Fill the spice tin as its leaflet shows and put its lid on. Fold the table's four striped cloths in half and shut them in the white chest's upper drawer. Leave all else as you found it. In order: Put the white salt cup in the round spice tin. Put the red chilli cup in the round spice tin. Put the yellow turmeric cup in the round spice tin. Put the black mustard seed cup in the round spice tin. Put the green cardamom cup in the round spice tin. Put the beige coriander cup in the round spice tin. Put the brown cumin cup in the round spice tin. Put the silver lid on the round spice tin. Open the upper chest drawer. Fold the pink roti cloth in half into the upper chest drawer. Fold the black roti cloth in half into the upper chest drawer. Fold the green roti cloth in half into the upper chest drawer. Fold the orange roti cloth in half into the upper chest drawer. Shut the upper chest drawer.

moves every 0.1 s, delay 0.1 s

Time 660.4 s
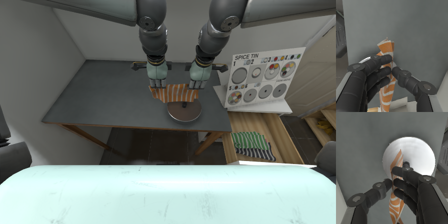C558 R532594346500597526500526403000t500492644i523509647m500509646r477509647e597501300 L492592349500597526500474597000t500508644i523491646m500492645r477490646e427499306 E500558

B497479500
B496470500
B495463500
B495455500
B494450500
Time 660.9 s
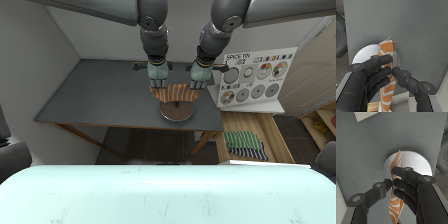C558 R532593345500597526500526403000t500492644i523509647m500509646r477509647e595501300 L492592348500597526500474597000t500508644i523491646m500492645r477490646e425499306 E500558

B494446500
B493440500
B492437500
B492434500
B492431500
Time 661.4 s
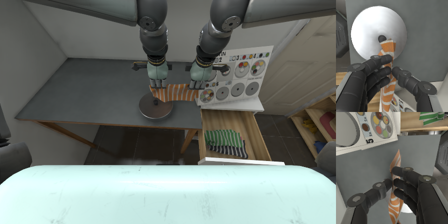C558 R532594345500597526500526403000t500492644i523509647m500509646r477509647e597501300 L492592348500597526500474597000t500508644i523491646m500492645r477490646e427499306 E500558

B491429500
B491430500
B492432500
B492432500
B492435501
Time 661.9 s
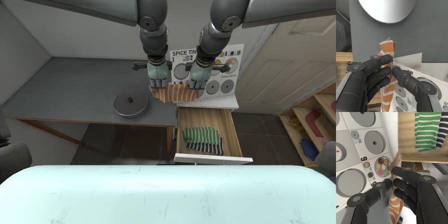C558 R532594345500597526500526403000t500492644i523509647m500509646r477509647e593501300 L492592348500597526500474597000t500508644i523491646m500492645r477490646e423499306 E500558

B493437500
B493443500
B494448500
B495455500
B495461500
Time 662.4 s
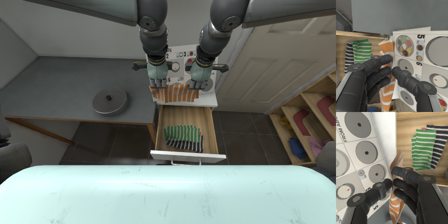C558 R532594345500597526500526403000t500492644i523509647m500509646r477509647e594501300 L492592348499597526500474597000t500508644i523491646m500492645r477490646e424499306 E500558

B496467500
B497475500
B498483500
B499491500
hold
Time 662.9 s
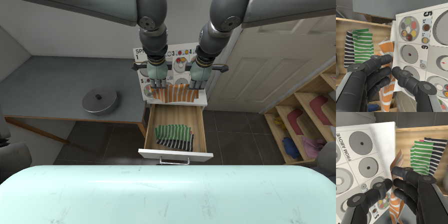C558 R531594345500597526500526403000t500492644i523509647m500509646r477509647e596501300 L492592348499597526500474597000t500508644i523491646m500492645r477490646e425499306 E500558

hold
hold
hold
hold
hold
